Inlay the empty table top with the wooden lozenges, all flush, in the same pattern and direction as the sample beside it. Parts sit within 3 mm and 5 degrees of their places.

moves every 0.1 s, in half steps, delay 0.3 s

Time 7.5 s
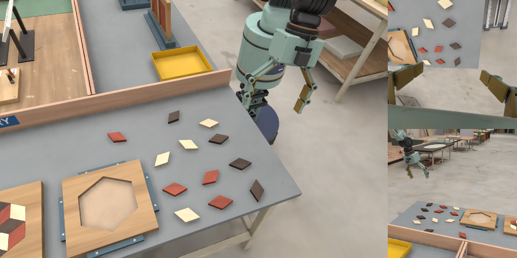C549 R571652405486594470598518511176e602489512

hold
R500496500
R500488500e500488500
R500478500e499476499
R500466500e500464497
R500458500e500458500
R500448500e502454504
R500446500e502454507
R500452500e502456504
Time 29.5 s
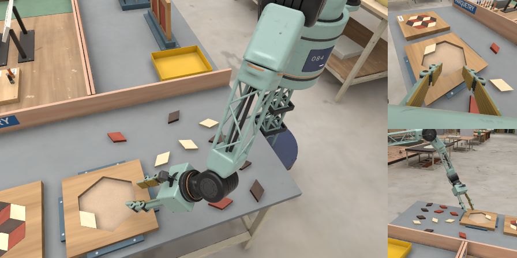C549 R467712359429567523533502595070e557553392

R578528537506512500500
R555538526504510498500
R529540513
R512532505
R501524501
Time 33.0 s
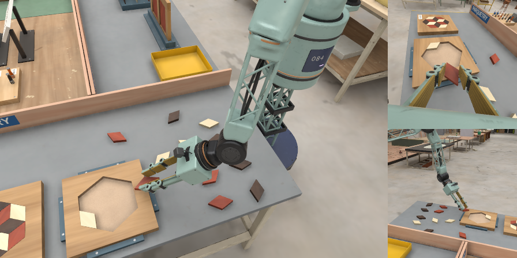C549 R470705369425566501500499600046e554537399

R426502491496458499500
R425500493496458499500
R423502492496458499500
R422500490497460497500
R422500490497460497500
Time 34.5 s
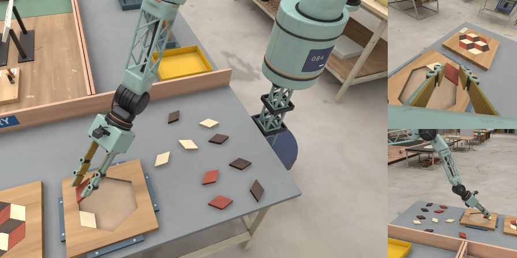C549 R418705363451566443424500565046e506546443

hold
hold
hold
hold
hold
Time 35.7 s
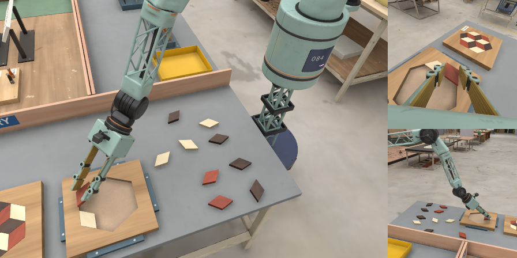C549 R417711362452566442424500564046e506551442

R500514500
R497512500
R494508500
R496504502
R500504500
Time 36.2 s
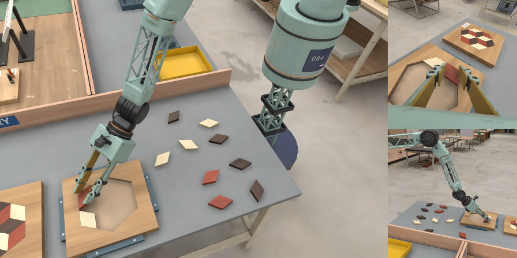C549 R417717362452566442424500564046e505557441

R500504500
hold
hold
hold
R500500500500500500510
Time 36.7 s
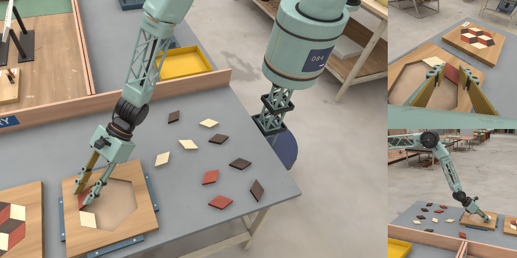C549 R416718362451566442424500564046e504559441

R500500500500500500505
hold
hold
R503490503
R506472508
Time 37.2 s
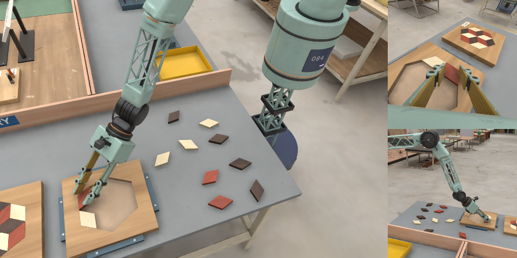C549 R416718362451566442424500565051e504559441

R518462528500502500519
R539468555501504499500
R555482579501506499500
R563494591501508499500
R563502594503508497500
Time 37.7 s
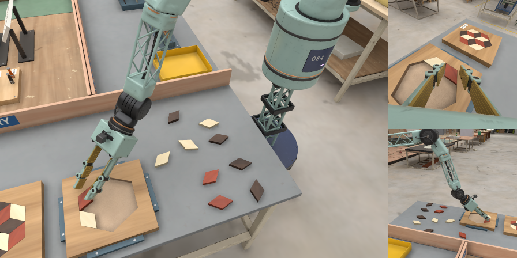C549 R419712366451565443424500565051e505553442

R566504594503508497500
R566504594503510497500
R566506594504510496500
R564506592504510496500
R564502592504512496500
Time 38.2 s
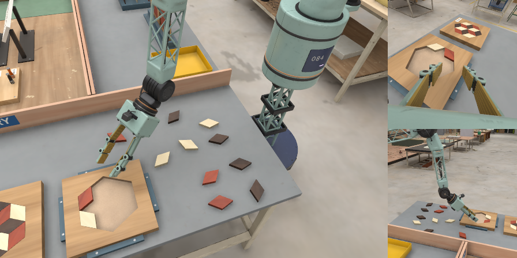C549 R436710389447566447429500571070e505540448

R566504594504512496500
R566506594504512496500
R564506595501512496500
R566504594503512497500
R566504594503512497500
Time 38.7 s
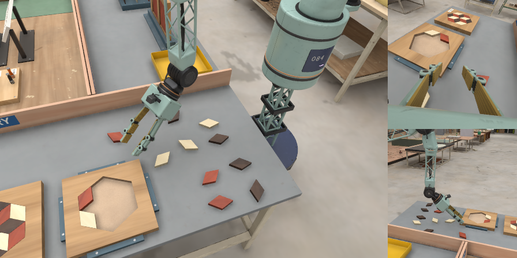C549 R453711413444569454437500577070e504535453

R566504594503510497500
R564506595503510497500
R564506595503510497500
R566506594503510497500
R564508595503510497500
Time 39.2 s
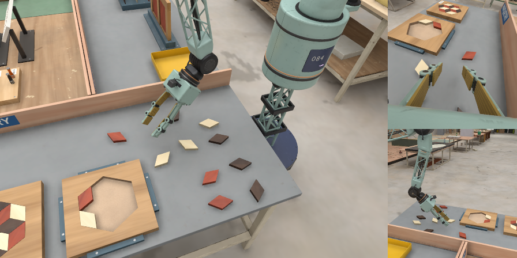C549 R470711438441571460444500583070e500535461

R558516587503508497500
R551528574501506499500
R536538552501506499500
R521542528
R507536510
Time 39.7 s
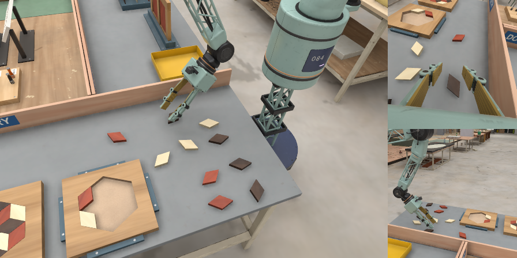C549 R485713460440572466450500587070e492543472

R502526504
R500512500500500500500
hold
hold
hold
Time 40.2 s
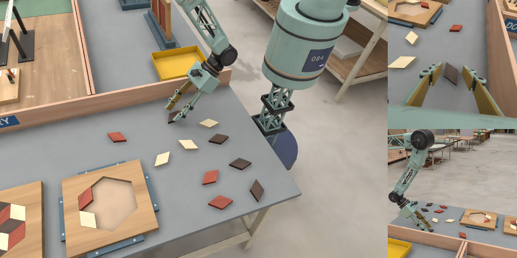C549 R490721467440573467453500588070e488556476

hold
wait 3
R500500500500500500460
R500500500500500500460
R500500500500500500460
R500500500500500500460
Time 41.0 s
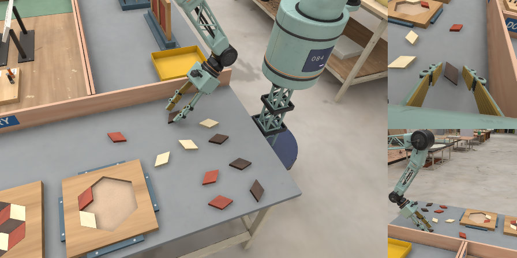C549 R490722467440573467452500588070e488557476

R500500500500500500460
R500500500500500500490
R500490500500500500490
R499470499500500500490
R488452483500502500500
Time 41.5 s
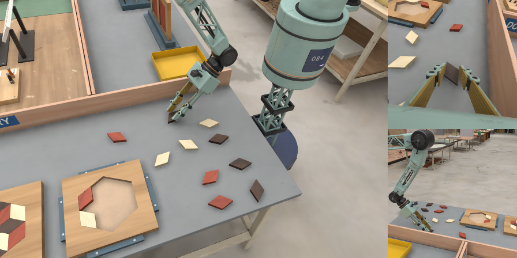C549 R490722467440573467453500588046e488557476

R471442457500508500500
R456446432501514499500
R447454418501518499500
R441464410503520500500
R440470409501520501500
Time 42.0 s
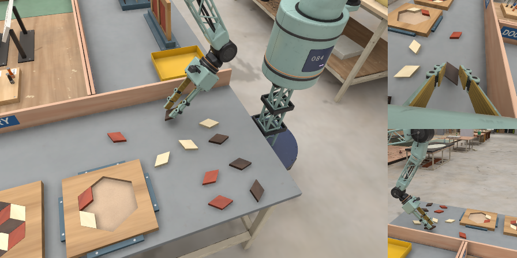C549 R486712461439573468455501589046e492546472

R440476406501522501500
R440480406501522501500
R440486403501524501500
R441490405501524501500
R438494405500524500500
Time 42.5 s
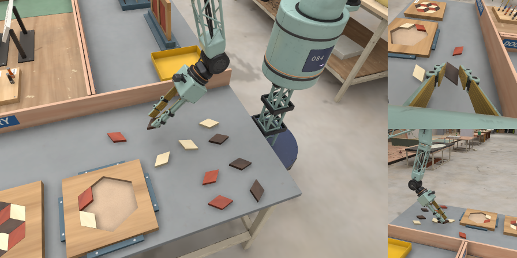C549 R471704438435573479471501596046e510527448

R438498405500524500500
R440498403500522500500
R440498403500522503500
R438498405500520503500
R438500405499518501500
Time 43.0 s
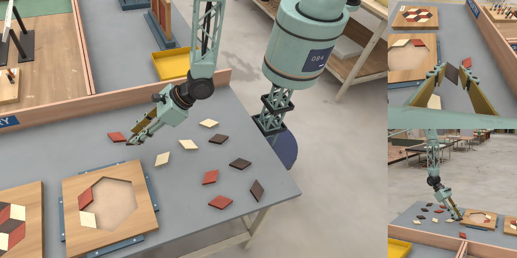C549 R455703414432574495492500600046e524523431

R440500409497516503500
R444498413497514503500
R450500424497512503500
R458500436497508503500
R467500453497504503500
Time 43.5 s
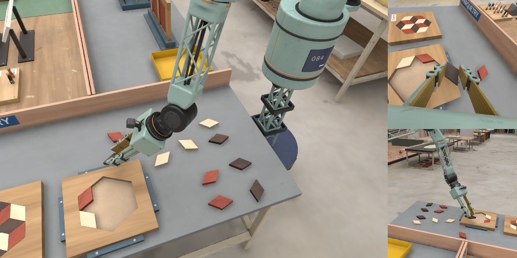C549 R439702390433574508511499599046e531532420

R476500467
R485500481497500503500
hold
R499500499
hold
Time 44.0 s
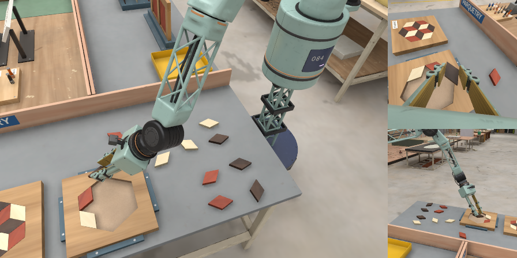C549 R431702376433573512518500598046e532542414

hold
hold
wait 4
R501518499500498500500
R504536498
R501550499
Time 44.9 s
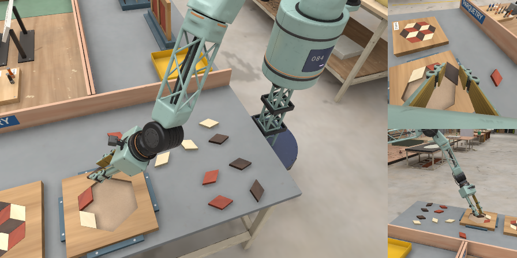C549 R430702376433573511518501598046e532542414

R501550499
R500540500
R500526500
R501516501500498500500
R500514500
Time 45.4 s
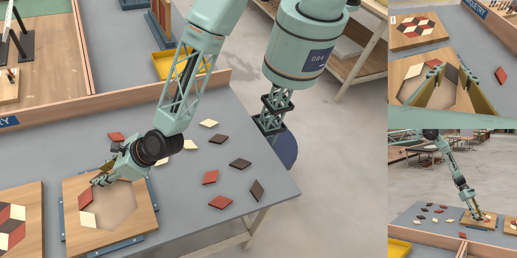C549 R431711376433573512517500599046e531550413

R497512503
R496508504
R497506503
R499506501
R500506500
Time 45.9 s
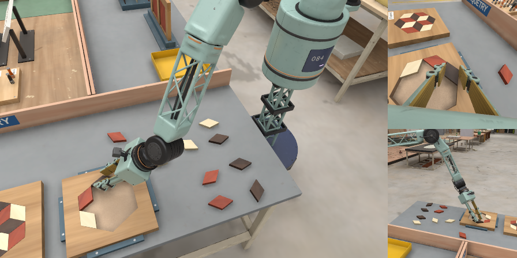C549 R430716376432573511516500599046e530555412

hold
hold
hold
R499500501500500500510
R499500501500500500505
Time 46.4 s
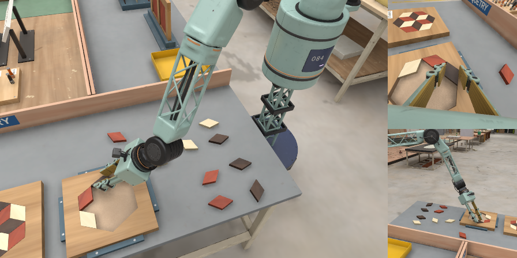C549 R430718376432573511516500599046e530556412

hold
hold
R503498500
R504484501500498500500
R509470505500494500519
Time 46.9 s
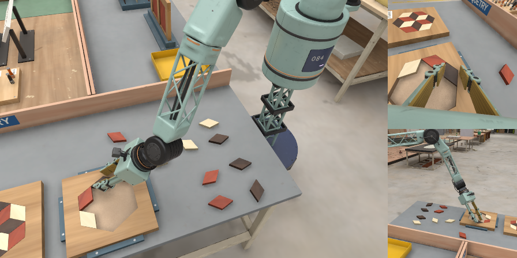C549 R430718376432573511516501599051e529556413

R520466513500484500500
R533474523500474500500
R541486527500470500500
R539494525501468499500
R538498524501468499500
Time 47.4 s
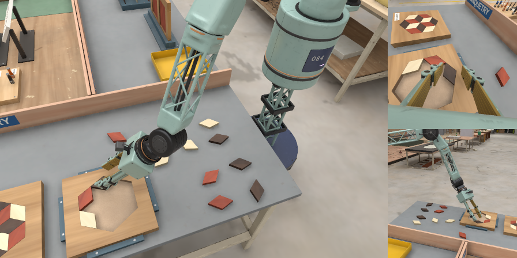C549 R433712378431572505508501600070e530549414

R536502526501468499500
R536502523500468500500
R535502521500464500500
R535502524500462497500
R535504524500462497500
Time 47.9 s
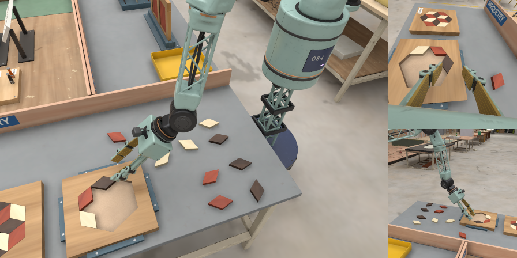C549 R442711384432572487482500598070e527538421

R533504523499462499500
R535504521499462499500
R533502523499462499500
R532502521499460499500
R532502521497460497500
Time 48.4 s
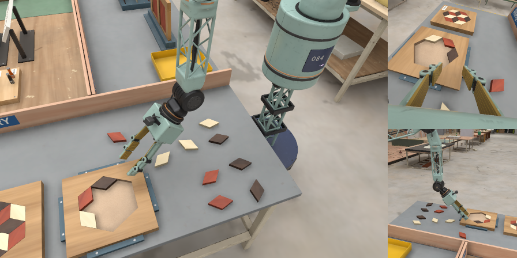C549 R453711391440572465449499586070e519534431

R532500521497460497500
R533500523499460499500
R533502523499460499500
R533504523497460497500
R535504524497458497500
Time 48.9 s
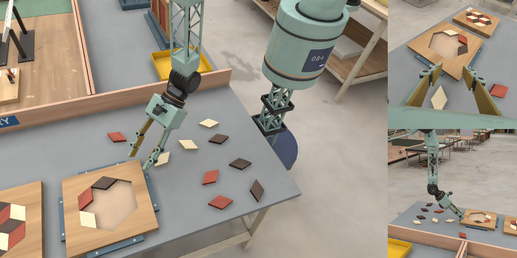C549 R461712396453572449425499567070e509533445

R536506526497458497500
R539510528497460497500
R539516528497462497500
R535522524499466499500
R529528519499472499500
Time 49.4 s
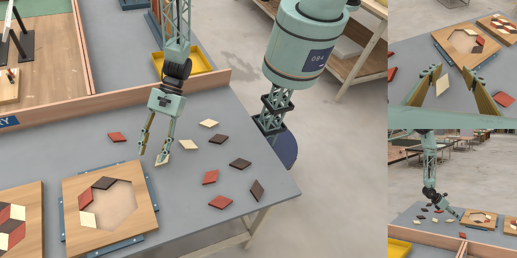C549 R471712402473572436407499537070e501534460

R517534511499482499500
R507532507
R501524501
R500516500
hold
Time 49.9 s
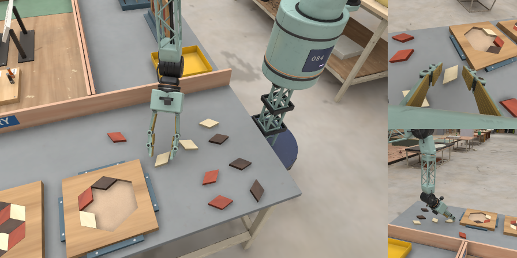C549 R480719408491571430401500512070e494540469

hold
hold
hold
hold
hold
